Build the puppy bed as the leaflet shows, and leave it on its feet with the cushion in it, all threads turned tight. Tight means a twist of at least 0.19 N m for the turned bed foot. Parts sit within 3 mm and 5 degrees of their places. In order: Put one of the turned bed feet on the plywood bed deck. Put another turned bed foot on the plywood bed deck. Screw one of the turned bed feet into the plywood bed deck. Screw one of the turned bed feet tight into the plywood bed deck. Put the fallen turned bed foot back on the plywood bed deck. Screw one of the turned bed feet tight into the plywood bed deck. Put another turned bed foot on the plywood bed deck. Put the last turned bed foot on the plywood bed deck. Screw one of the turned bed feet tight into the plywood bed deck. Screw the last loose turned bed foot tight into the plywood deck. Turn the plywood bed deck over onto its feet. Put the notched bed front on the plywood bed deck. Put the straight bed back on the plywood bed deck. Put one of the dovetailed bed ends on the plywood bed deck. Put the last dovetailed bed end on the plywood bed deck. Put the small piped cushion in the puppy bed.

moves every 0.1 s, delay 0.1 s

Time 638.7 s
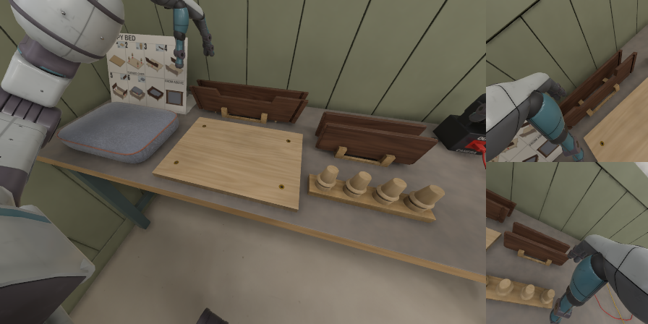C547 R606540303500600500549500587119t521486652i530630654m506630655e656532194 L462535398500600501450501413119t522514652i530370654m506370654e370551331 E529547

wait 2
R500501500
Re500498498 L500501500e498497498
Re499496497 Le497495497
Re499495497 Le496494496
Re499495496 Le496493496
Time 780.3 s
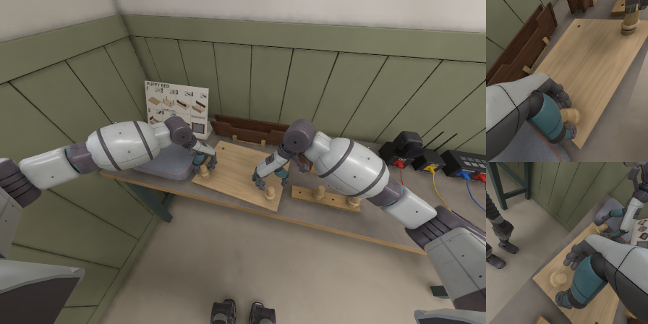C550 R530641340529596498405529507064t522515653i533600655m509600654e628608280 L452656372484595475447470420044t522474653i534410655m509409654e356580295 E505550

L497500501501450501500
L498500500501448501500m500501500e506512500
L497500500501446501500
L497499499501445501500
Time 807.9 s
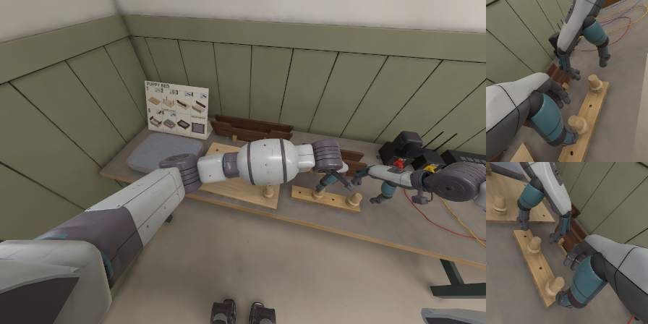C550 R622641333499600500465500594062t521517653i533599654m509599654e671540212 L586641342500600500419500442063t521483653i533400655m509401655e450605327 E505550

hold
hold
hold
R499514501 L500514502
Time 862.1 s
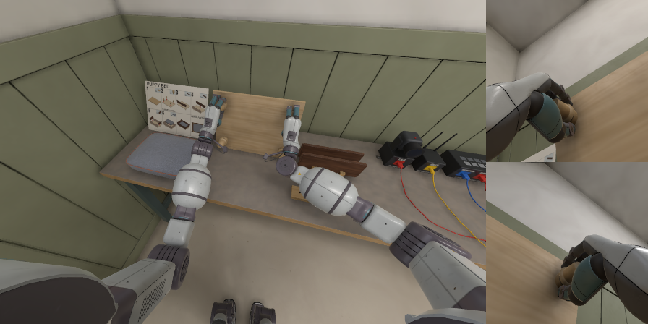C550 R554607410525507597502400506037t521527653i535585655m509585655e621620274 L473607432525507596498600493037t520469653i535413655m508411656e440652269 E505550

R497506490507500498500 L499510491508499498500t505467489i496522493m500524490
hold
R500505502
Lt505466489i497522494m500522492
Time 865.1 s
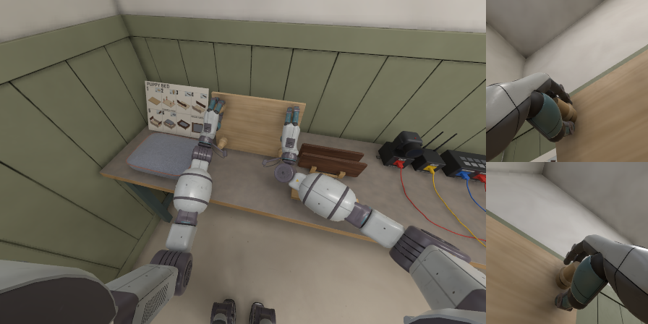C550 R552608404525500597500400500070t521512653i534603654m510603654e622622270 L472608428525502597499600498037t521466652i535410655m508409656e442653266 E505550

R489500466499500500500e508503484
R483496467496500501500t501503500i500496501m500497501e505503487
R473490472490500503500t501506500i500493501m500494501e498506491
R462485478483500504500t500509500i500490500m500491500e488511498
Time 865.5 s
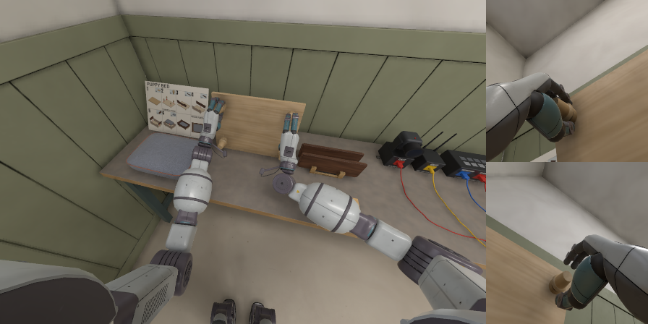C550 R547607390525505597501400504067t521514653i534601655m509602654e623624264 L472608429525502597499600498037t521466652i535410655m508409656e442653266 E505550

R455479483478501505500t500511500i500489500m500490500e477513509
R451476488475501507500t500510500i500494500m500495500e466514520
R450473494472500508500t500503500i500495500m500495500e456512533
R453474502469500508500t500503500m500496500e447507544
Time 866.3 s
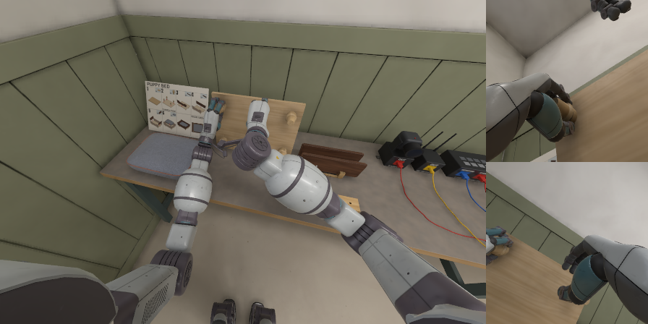C550 R512591389517576562519435574031t522533652i533584654m509586653e585625296 L472608429525502597499600498037t521467652i535411655m508409656e443653267 E505550

R498488558468500509500t499495501i501503501m500502501e458462552
R506491561471500508500e479449550
R511493562474500507500e500435548
R514495558478501507500i500501500e510432541
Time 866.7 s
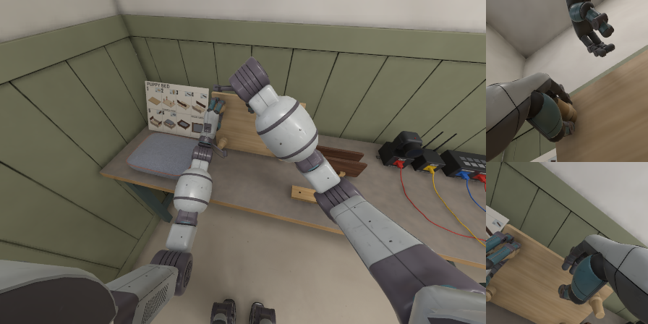C550 R510587409507597523523477594037t521529653i534587655m509587654e575604317 L472608428525502597499600498037t521466652i535410655m508409656e443653266 E505550

R514497549483501506500e512440531
R511499534489501504500e510457519
R508500518495501502500e507479509
hold
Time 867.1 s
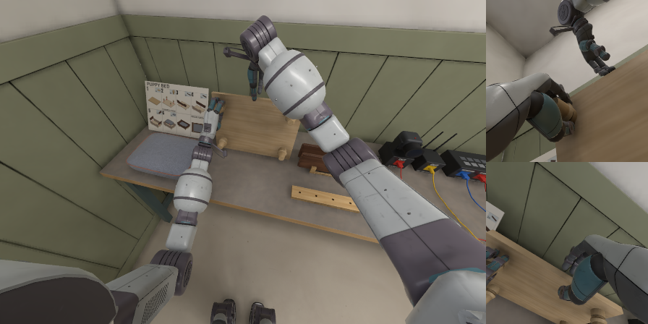C550 R513585425501600500524500597038t521528653i534587655m509588654e577586326 L472608429525502597499600498037t521466652i535410655m508409656e442653266 E505550

hold
hold
hold
hold
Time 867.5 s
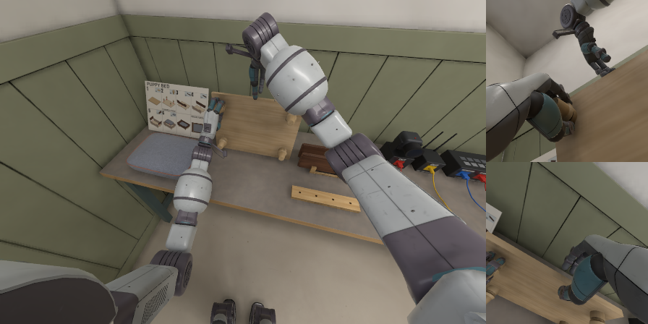C550 R514585425500600500525500597038t521528653i534587655m509588654e578586326 L472608428525502597499600498037t521466652i535410655m508408656e442653266 E505550

R502503503
R502503504
hold
hold
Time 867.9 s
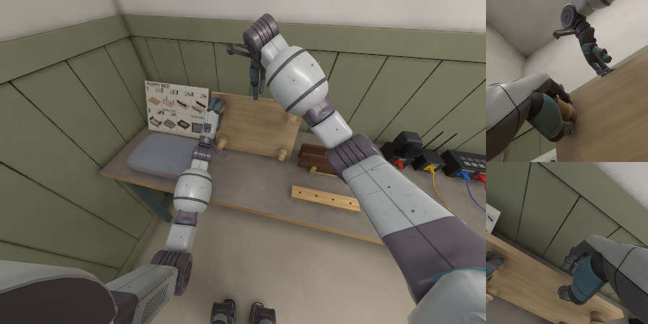C550 R514586426500600500525500597038t521528653i534587655m509588654e578586326 L472608428525502597499600498037t521466652i535410655m508409656e442653266 E505550

hold
R501513505495500502500t500501500m500499500e501494502
R501523508490500503500t500502500i500498500e503488504
R502527508491500502500t500505500i500495500m500495500e507487503
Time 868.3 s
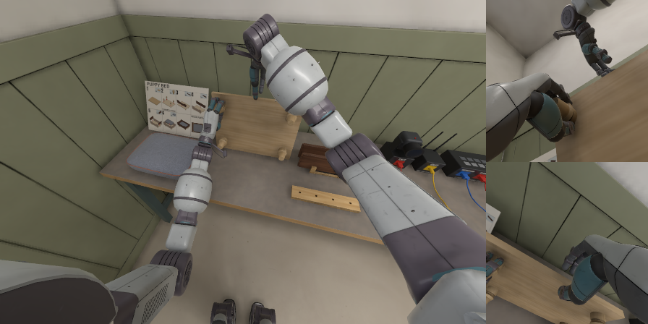C550 R514589427499600496525504597038t521529653i534587655m509587654e578584327 L472608429525502597499600498037t521466652i535410655m508409656e442653267 E505550

R501525504495500501500e510493500
R501520500t500504500i500495500m500495500e509500497
R500517499t500504500i500495500m500495500e505505497
R499510500i500495500m500495500
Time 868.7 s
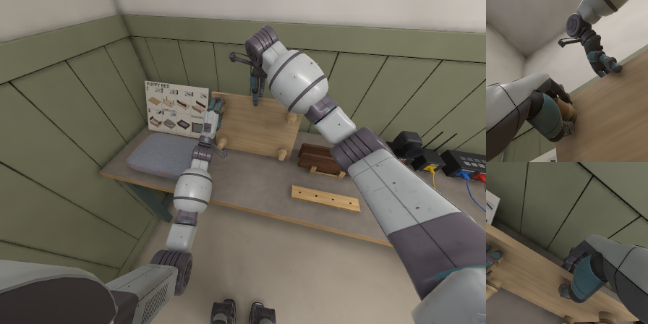C550 R515598427498599489525511596027t521534653i534581655m509582654e581582327 L472608429525502597499600498037t521466652i535410655m508409656e442653266 E505550

Rt500504500i500495500m500495500
Rt500504500i500495500m500495500
Rt500504500i500495500m500495500
Rt500501500i500495500m500495500
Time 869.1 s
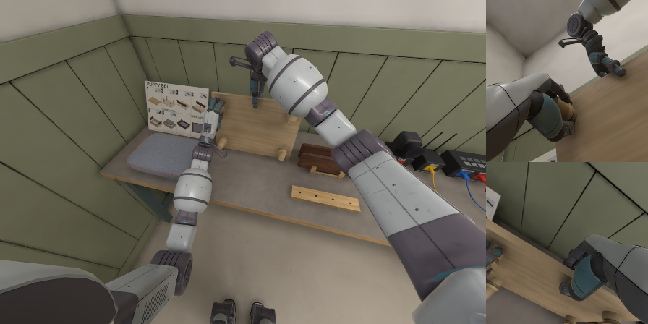C550 R514599427498599489525511596016t521538653i534575655m509575654e581583326 L472608429525502597499600498037t521466652i535410655m508409656e442653266 E505550

Rt501506499i499497499m500498499
Rt502520494i498491497m499492496
Rt504534487i497485494m499486493
Rt504537484i497482492m499484491
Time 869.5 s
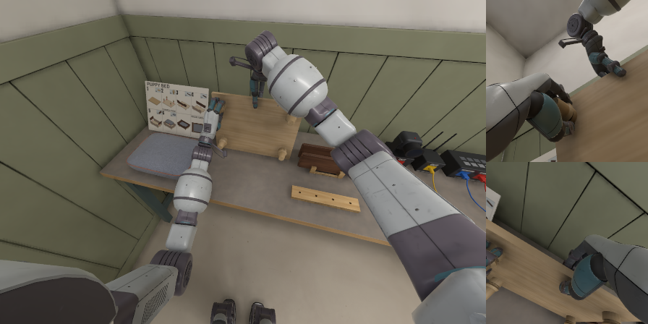C550 R514599427498599489525511596012t521540653i534573655m509573654e581583326 L472608429525502597499600498037t521466652i535410655m508409656e442653266 E505550

Rt504537484i497481492m499482491
hold
Rm498483492
hold
hold
R500501501
R499500500
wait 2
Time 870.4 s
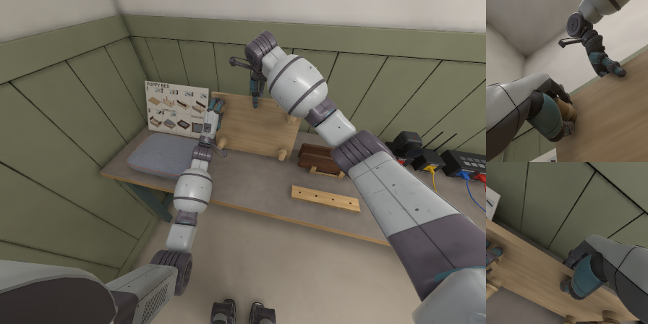C550 R514599427498599489525511596011t522541653i534573654m509573654e581583326 L472608428525502597499600498037t521466652i535410655m508409656e442653266 E505550

hold
Lt502483495i498512497m500513496
L502506503t499500500i500501500m500501500
Lt500501500i500499500m500499500
hold
Lt500503500m500501499
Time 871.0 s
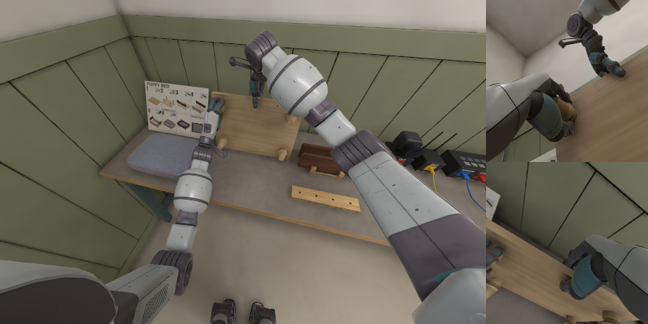C550 R514599427498599489525511596011t522541653i534573654m509573654e581583326 L472608428525501597500600499039t520466652i536407656m508405657e443653266 E505550

Li499501499m500501499
Lt501508501i499498499m500498499
Lt501516501i499495499m501496498
Lt502522502i498492499m501493498
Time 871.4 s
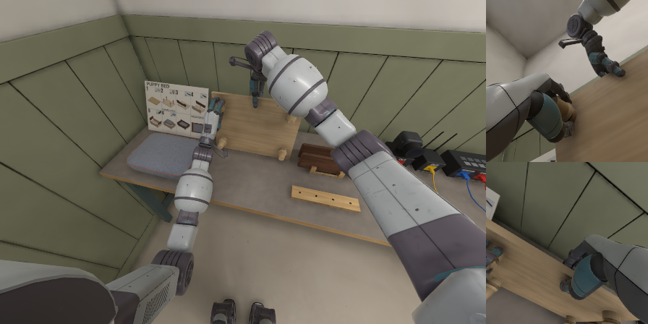C550 R514599427498599489525511596011t522541653i534573655m510573654e581583326 L472608428525500597500600500043t520467651i535405655m508403656e443653266 E505550

Lt502526501i499491500m501492499
Lt501525501
Lt501521500i500499500m500498500
Lt500515499m500501500
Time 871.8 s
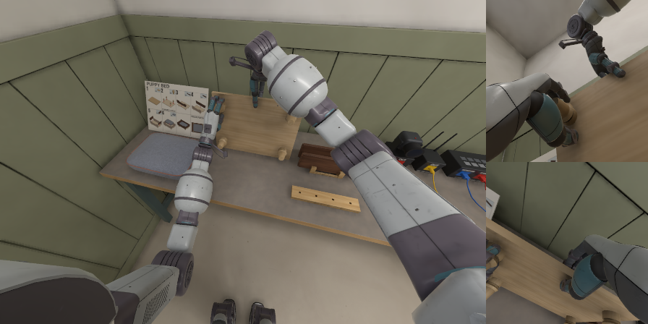C550 R514599427498599490525511596011t522542653i534573655m510574654e581583326 L472608428525501597500600500074t522490653i534396655m509395654e443653266 E505550

Lt500510499m500502500
Lt500505500
Lt500502500
Lt499499500
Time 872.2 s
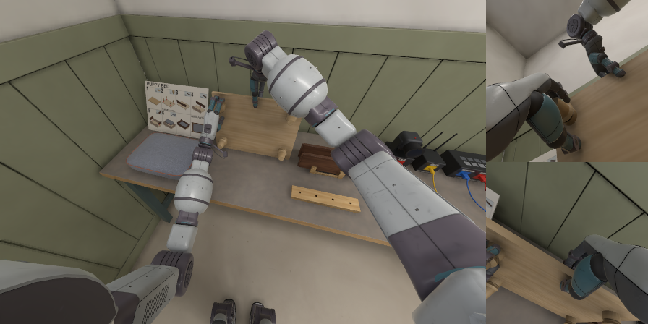C550 R514599427498599490525511596011t522542653i534573655m510574654e581583326 L472608428525501597500600499079t522496653i534397654m509397654e443653266 E505550

Lt499498500
Lt499497500
Lt499496501
Lt499494501
Lt499493501
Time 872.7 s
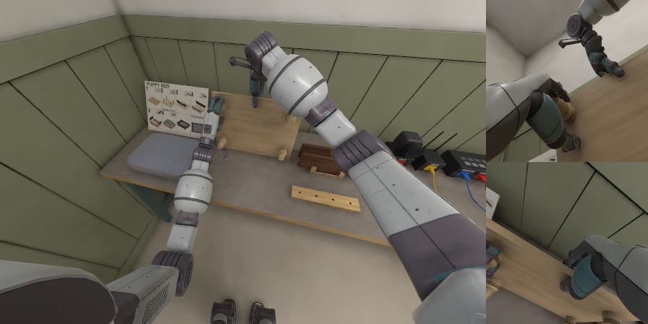C550 R514599427498599490525511596011t522541653i534573655m509573654e581583326 L472609428525501597500600499077t522494653i534397654m509397654e443653265 E505550

Lt499493500
Lt499493500
Lt499494500
Lt500495500
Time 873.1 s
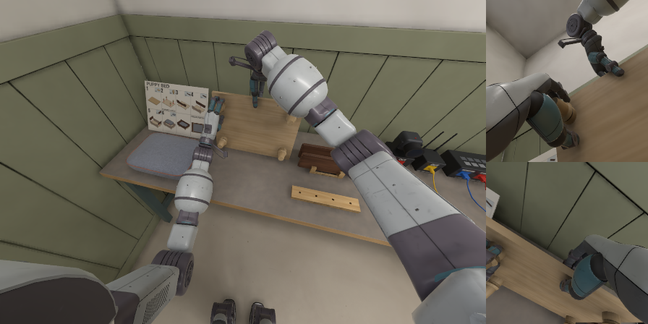C550 R514599427498599490525511596011t522541653i534573655m509573654e581583326 L472609428525501597500600499071t521488653i534397654m509397654e443653266 E505550

Lt500496500
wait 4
Lt501500499
L500499500
L500499498t501501500
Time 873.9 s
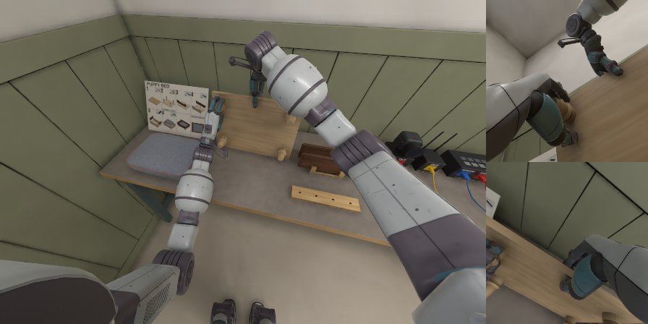C550 R514599426498599490525511596011t522541653i534573655m509573654e581583326 L472609429525500597500600500067t521485653i534397654m509397654e444653266 E505550

L498500491t500502500
L495501480
L491500468
L488497460
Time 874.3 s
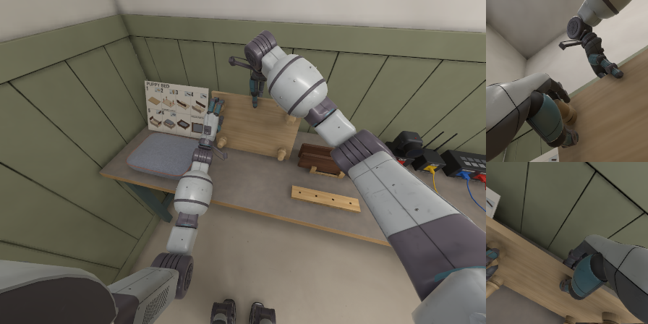C550 R514599426498599489525511596011t522541653i534573655m509573654e581583326 L471609423525501597500600500069t521486653i534397654m509397654e442655259 E505550

R498501489503500499500 L483489461498500500500
R493502470510500498500 L477475467494501501500
R488504451517499496500 L470459474491501502500
R485506440520499494500 L464448480489500503500
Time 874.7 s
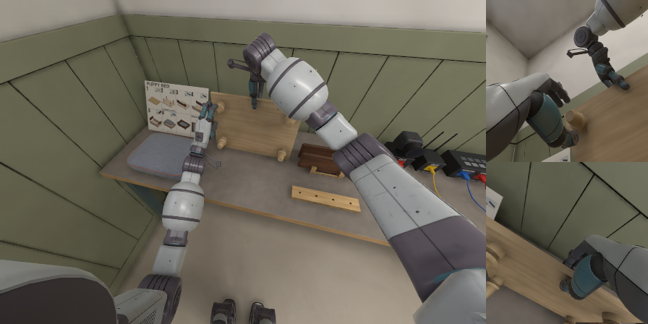C550 R512599419499600499525501597011t522541653i534573655m509573654e587590321 L463603408525507597499600494069t521487653i534397654m509397654e427656247 E505550

R485510437521500494500e526529474 L462442484488499503500
R486514440521500494500e523526475 L462441486487500504500
R487518443520500494500e518524476 L463442486487500504500e416461515
R488522444520500494500e513525477 L463443486487500504500e428458516
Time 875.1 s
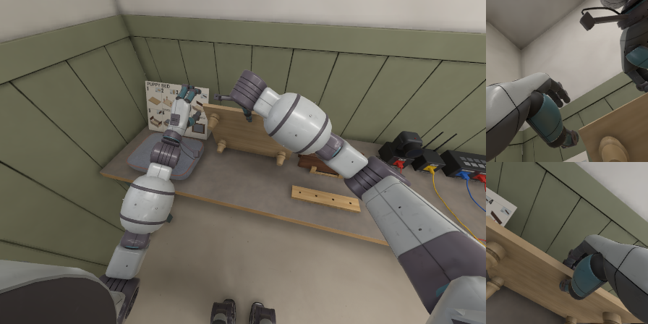C550 R506602396508595530523469592011t522541653i534573655m509573654e596601311 L448580402524525594494597476069t521487653i534397654m509397654e392644251 E505550

R488525445520500494500e509525478 L467447487488500503500e436456516
R489526447521500494500e506524479 L473454489490500503500
R489525449522500494500e503521481 L480467492493500502500
R488525451522500495500e499526477 L489483496496500501500
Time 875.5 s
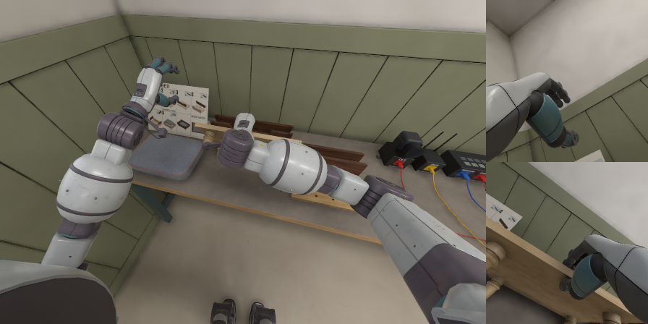C550 R501611375515581557520441578011t522541653i534573654m510573654e599610302 L435561396523541588490591461069t521487653i534397654m509397654e368626256 E505550

R490530454522500495500e494543463
R491534459522500494500e491555449
R492539463522500494500e491556439
R494543468522501494500e493546441
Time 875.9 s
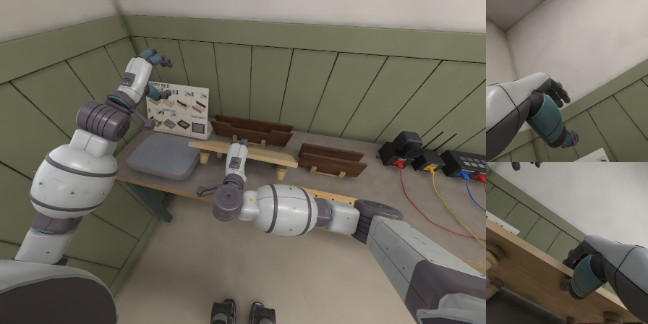C550 R496620358520558579514418556011t522541653i534573654m510573654e596630285 L433559395523543587489590458069t521487653i534397654m509397654e367624257 E505550

R495547473523500494500e495530455
R494548477523500494500e493525461
R494548479522500494500e489520468
R495548480521500494500e485520470
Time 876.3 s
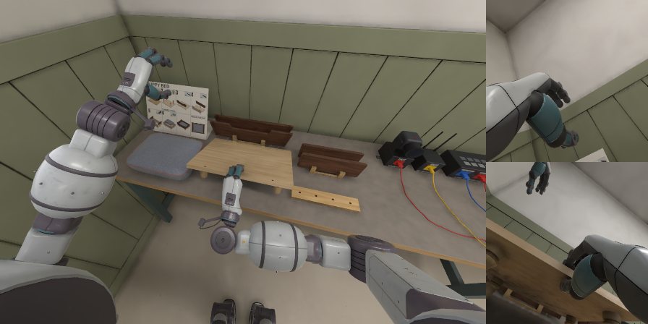C550 R494638346524529593507404528011t522541653i534572654m509573654e592641267 L433558395523543587489590459069t521487653i534397654m509397654e366624257 E505550

R496540484519499495500e484517475
R497532489513499497500e485514480
R498521495509500498500e488510484
R499512498506500498500e491507487
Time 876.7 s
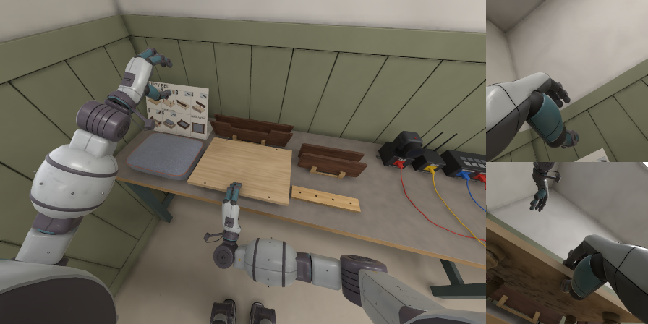C550 R492652340525505597501400505011t522540653i534572654m509572654e586647258 L433558395523543588489590459069t521487653i534397654m509397654e366624257 E505550

R499507499503500499500e494505489
R500502500502500500500e498503495
Re499501498
hold
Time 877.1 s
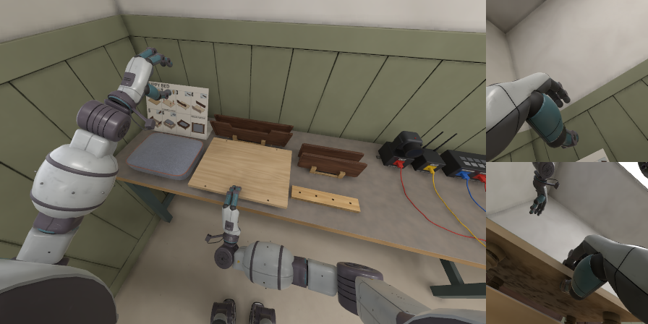C550 R492655339525500597500400500011t522540653i534572654m509572654e584649256 L433559395523543587489590459069t521487653i534397654m509397654e367624257 E505550

hold
Rt502524492i498489496m499490495 L511494483512504499500
Rt500504499i500498499m500498499 L520487463524508498500
Rt500499500i500501500m500501500 L521485445532509498500
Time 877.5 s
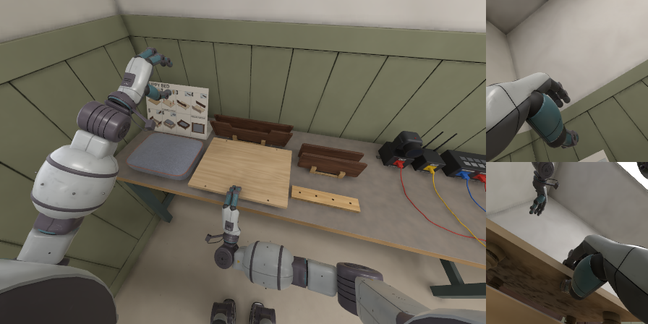C550 R492655339525500597500400500012t522540653i534573654m509573654e585649255 L436557391526533590489594469069t521487653i534397654m509397654e371630250 E505550

L514483438535507498500
Rt500499500 L506486434535503497500
Ri500501500m500501500 L501487433534501497500
R500500499t500497500i500504500m500504500 L497491432532498498500
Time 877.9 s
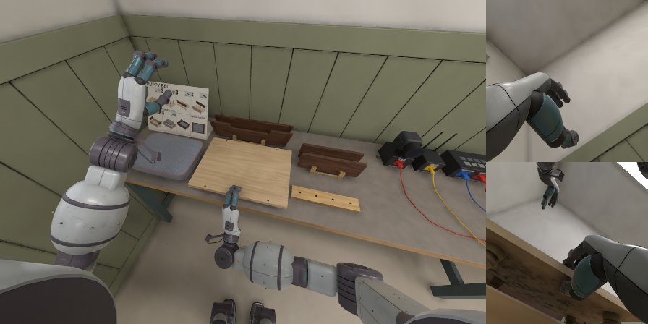C550 R492655339525500597500400500016t522538653i535574655m510574654e585649256 L441549366533489594491598515069t521487653i534397654m509397654e389645229 E505550

R499499495t500493500i500509500m500509500 L495493432530497498500
R496500484t500491500i499511500m500511500 L493496431528495498500
R493500472t500490500i499511500m500511500 L492498431527494498500
R490500462t500491500i499510500m500510500e496511468 L492501431526493498500
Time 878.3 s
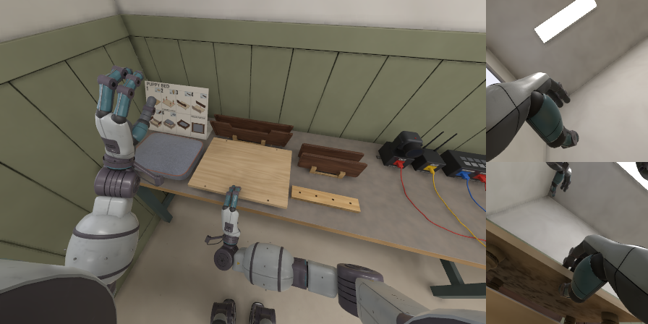C550 R491655335525500597500400500034t522530653i534585655m510585654e584650252 L438545337527452583491585552069t521487653i534397654m509397654e407652209 E505550

R491496458500499500500t500501500i500499500m499500500e499510464 L493503431525493499500e530501459
R497486461498493501500i500497500 L494505431524492500500e510493457
R506471470495487502500m500496500 L494506433523492500500e498487458
R515457483491479502500 L496507444520492500500e495487465
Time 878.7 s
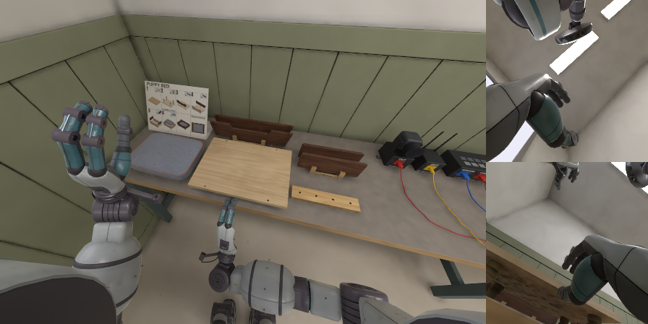C550 R488651319519503598501400503038t522529653i534587655m509587654e591650242 L435545308518426565484563576069t521487653i534397654m509397654e414650191 E505550

R520446496488473502500 L498505457516494500500e501491476
R516448511484469499500 L500503476509497500500e504496488
R507455523481469495500 L501501492504499500500e503500498
R498468532480473492500e555449529
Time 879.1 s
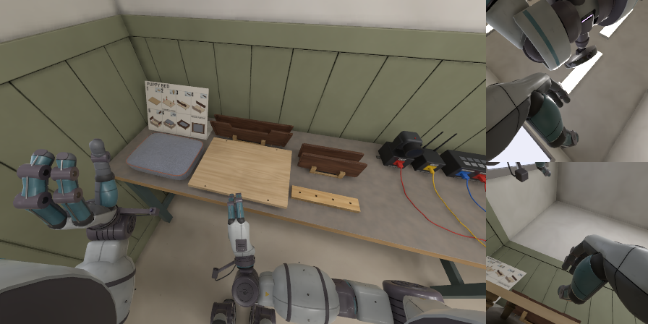C550 R492632319482523596496403523036t522529653i534586655m509586654e621632249 L433547293514416553478549584069t521487653i534397654m509397654e415647184 E505550

R494476538481477490500e539454531
R493482542482481489500e528456538 L498500500
R495487546483486489500e518457547
R496492550483490489500
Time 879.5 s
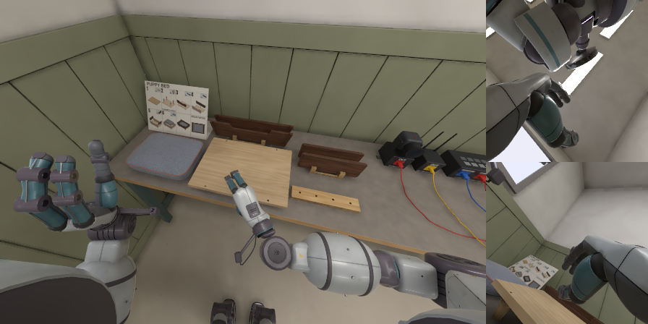C550 R490624333462551577473414543036t522529653i534586655m509586654e633615264 L433547293513416552478549585069t521487653i534397654m509397654e415647184 E505550

R498497557483494488500
R499500566483499488500
R502503572484504488500e484462558
R505506573485509490500e478466554
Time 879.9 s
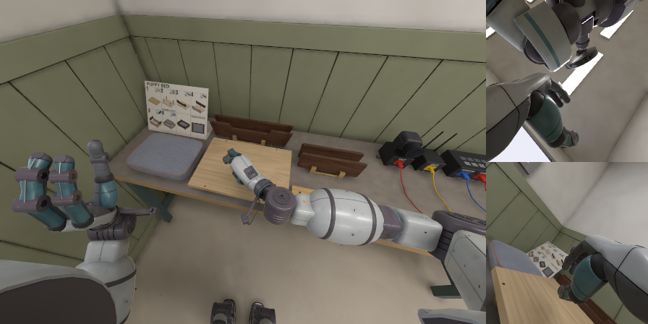C550 R489625360470575559457434562036t522529653i534586655m509586654e630600286 L433547293513416552478549585069t521487653i534397654m509397654e415647184 E505550

R509507573486514492500e474473547
R511509572487517494500e469482541
R513510571487519495500e466487537
R515511571487521496500e464491534
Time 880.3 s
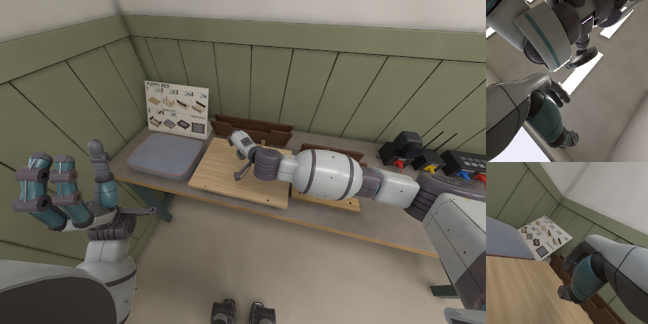C550 R493629385486586549465450579036t522529653i534586655m509586654e619591303 L433547293513416552478549585069t521487653i534397654m509397654e415647184 E505550

R517510572488522498500e461492532
R519512571488524500500e459495529
R520511571488525502500e456496528
R521511571488525503500e452495527 L500500500
